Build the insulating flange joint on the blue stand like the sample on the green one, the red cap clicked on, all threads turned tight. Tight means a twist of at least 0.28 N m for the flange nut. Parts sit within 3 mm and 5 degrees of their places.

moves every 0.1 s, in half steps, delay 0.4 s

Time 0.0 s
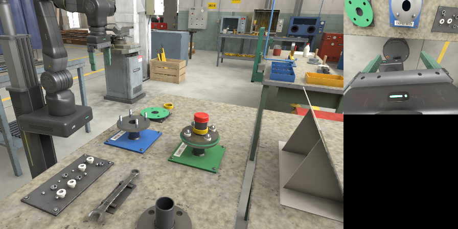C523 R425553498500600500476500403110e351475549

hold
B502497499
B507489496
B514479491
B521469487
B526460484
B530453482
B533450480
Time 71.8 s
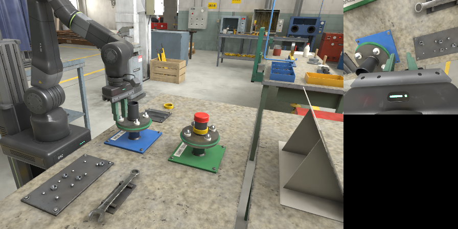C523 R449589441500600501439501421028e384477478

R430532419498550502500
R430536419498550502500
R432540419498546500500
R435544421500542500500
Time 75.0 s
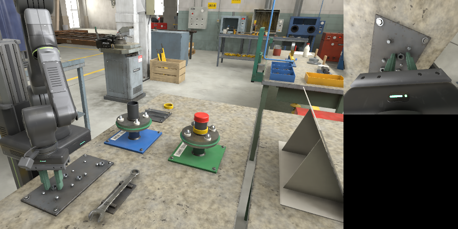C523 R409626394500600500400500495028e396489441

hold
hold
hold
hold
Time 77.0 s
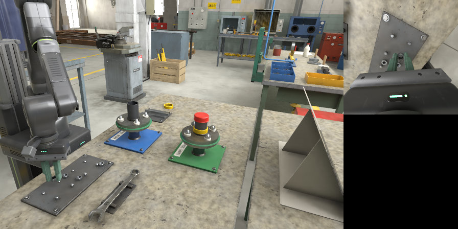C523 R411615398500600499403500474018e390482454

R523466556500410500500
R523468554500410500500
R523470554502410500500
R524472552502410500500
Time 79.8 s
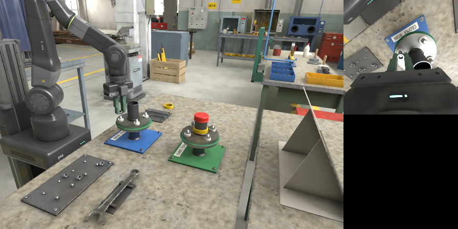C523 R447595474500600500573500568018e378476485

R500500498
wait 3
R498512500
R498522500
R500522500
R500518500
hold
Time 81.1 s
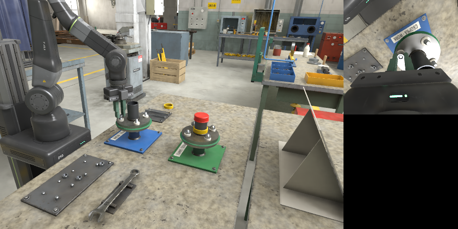C523 R447599473500600500573500568018e382476485

R500504500500612500500
R500504500500614500500
R500504500500614500500
R500504500500612500500
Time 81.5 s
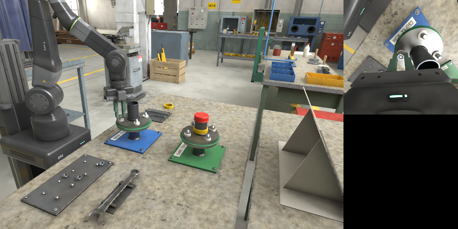C523 R447599473500600500596500529018e382476485

R500504500500612500500
R500504500500614500500
R500504500500614500500
R500504498500612500500
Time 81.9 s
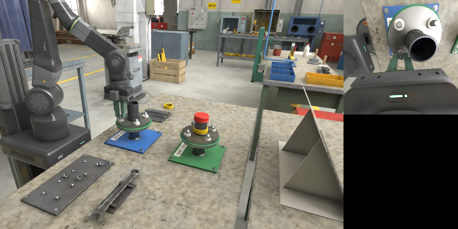C523 R447599473500600500584500446018e382476485

R500504498500612500500
R500504498500614500500
R500504498500614500500
R500504498500612500500
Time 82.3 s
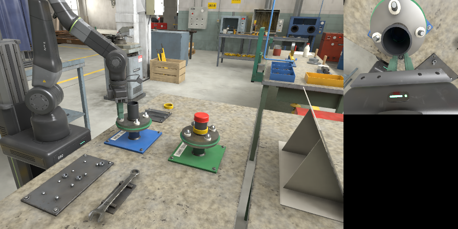C523 R447600473500600500515500401018e382476485

R500504498500612500500
R500504498500614500500
R500504498500614500500
R498504498500612500500
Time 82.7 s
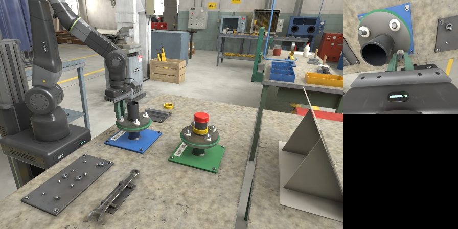C523 R447600473500600500435500424018e382476485

R498504498500612500500
R498504498500614500500
R498504498500610500500
R498504500500598500500
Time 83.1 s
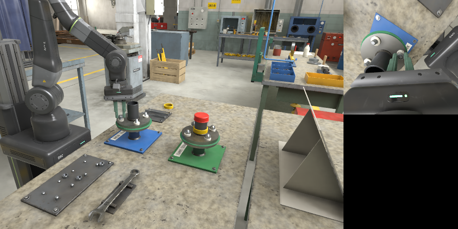C523 R447600473500600500400500499018e382476485

R498504500500580500510
R498504498500548500507
hold
R500502500
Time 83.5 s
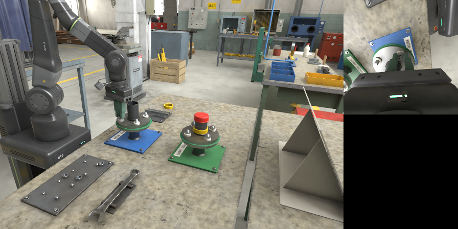C523 R447600473500600500432500573018e382476485

R500498500500492500500
R500498500500450500500
R500496500500406500500
R500498500500386500500
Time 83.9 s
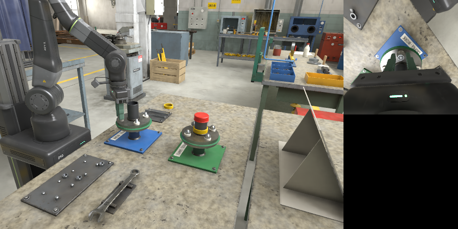C523 R447600473500600500456500590028e382476485

R500498500500384500500
R500500500500384500500
R500500500500382500500
R498500498500382500500
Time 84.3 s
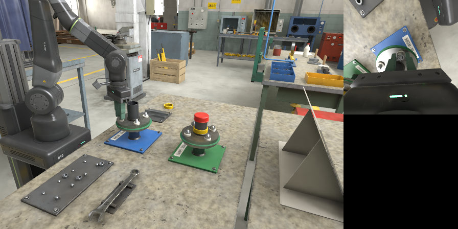C523 R447600473500600500419500559025e382476485

R498500498500382500500
R500500500500382500500
R500500500500384500500
R500498500500384500500
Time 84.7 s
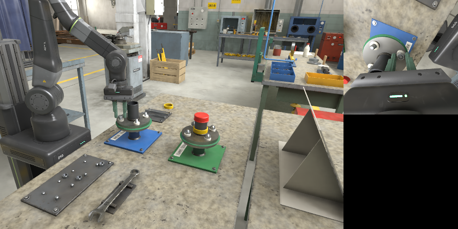C523 R447600473500600500404500473025e382476485

R498498500500382500500
R498500500500382500500
R500500500500382500500
R500500498500384500500
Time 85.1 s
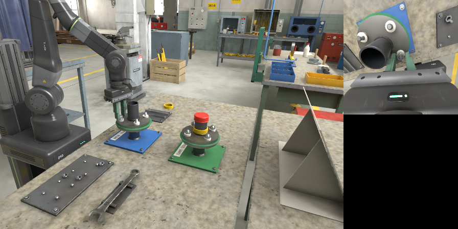C523 R447600473500600500461500408025e382476485

R500500498500384500500
R498500500500382500500
R498500500500382498500
R500500500500382498500
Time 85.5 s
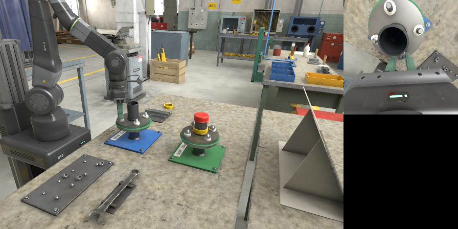C523 R447600473500600500548500412025e382476485

R500498500500382500500
R500498500500384500500
R498500498500386500500
R498500498500400500500
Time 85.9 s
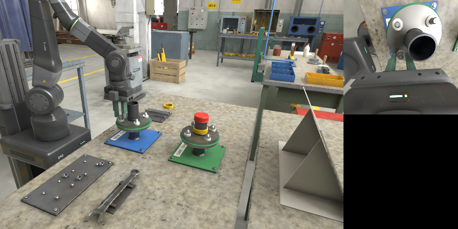C523 R447600473500600500598500482025e382476485

R500500500500420500475
R500500500500454498500
hold
R498498500500498500500
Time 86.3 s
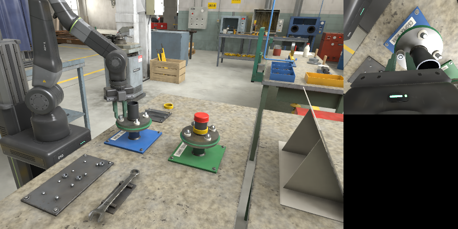C523 R447600473500600500577500564025e382476485

hold
hold
R500500500500508500500
R500500500500550500500
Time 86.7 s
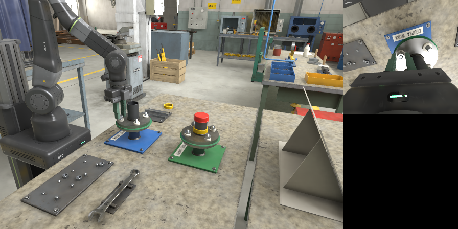C523 R447600473500600500555500583018e382476485

R500500500500594500500
R500500500500614500500
R500500500500618500500
R500500500500618500500
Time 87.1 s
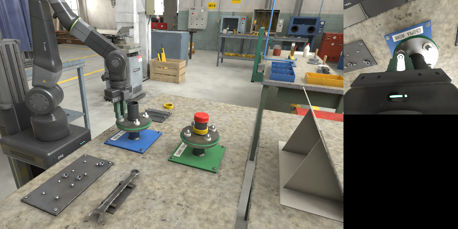C523 R447600473500600500568500573018e382476485

R500500500500616500500
R500500500500616500500
R500500500500618500500
R500500500500618500500
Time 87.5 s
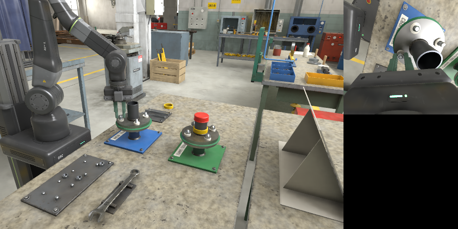C523 R447600473500600500600500494018e382476485

R500500500500618500500
R500500500500618500500
R500500500500616500500
R500500500500616500500
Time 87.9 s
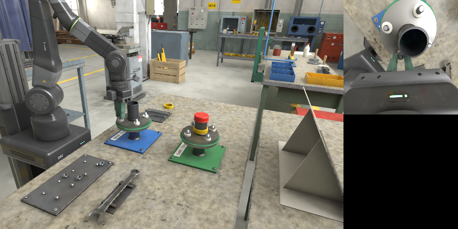C523 R447600473500600500557500418018e382476485

R500500500500618498500
R500500498500618498500
R500498498500618500500
R500498498500618500500
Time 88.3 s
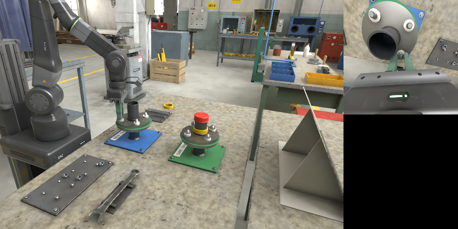C523 R447600473500600500472500404018e382476485

R500498498500616500500
R500498498500616500500
R500498498500618500500
R500498498500618500500
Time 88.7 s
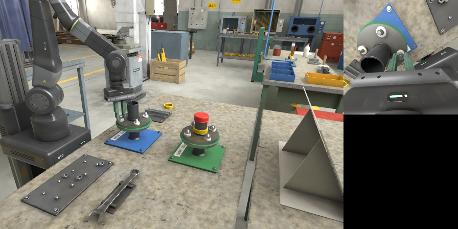C523 R447600473500600500407500463018e382476485

R500498498500614500500
R500498498500600500500
R500498498500580500500
R500498498500546500500
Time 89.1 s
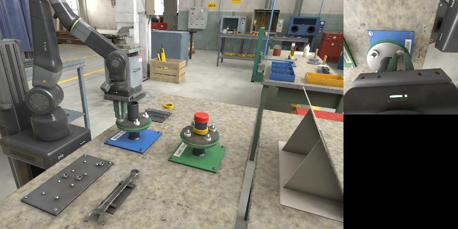C523 R447600473500600500413500549018e383476485

R500498498500516500500
hold
hold
R500498498500498500510
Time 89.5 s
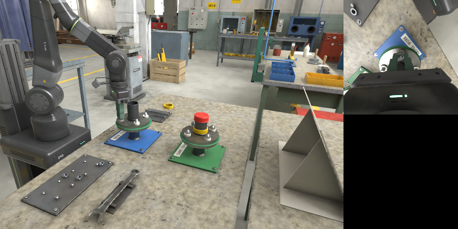C523 R447600473499600500455500589018e383476485

R500498498500498500507
hold
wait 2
R498500500
R498500500500492500500
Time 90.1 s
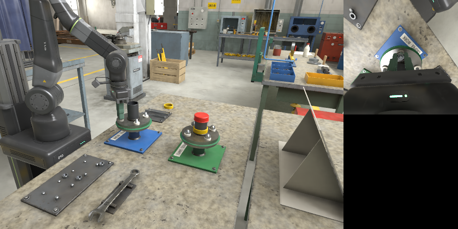C523 R447600473499600500456499590022e383476485

R498500500500450500500
R500500500500406500500
R500500500500386498500
R500500500500382500500
